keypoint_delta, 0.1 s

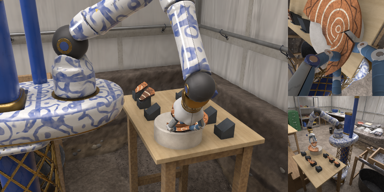R 120 420 816, -6 73 68, 5 69 -72, 31, tips 0 2 141, 29 19 147, -29 19 146. Base. Camera 529, 0 37 93, 100 1 0

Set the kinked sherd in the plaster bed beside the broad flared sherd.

R499501499503504498502497504t500505497i499497500m501497500 B500500500
